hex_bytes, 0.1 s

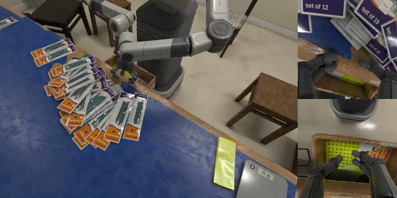R -122 731 756, 0 100 0, 91 0 -42, 21, tips 0 -19 146, 12 19 147, -12 19 147. L -100 703 566, -14 99 -9, -98 -12 18, 47, tips 0 33 131, 12 -30 130, -12 -31 131. Camera 1474, 5 84 54, 100 -5 0

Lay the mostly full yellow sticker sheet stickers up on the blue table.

80280080A800800800D59800800800800800800800800800800800800800800800A158007FB7EA8008008008007ED800
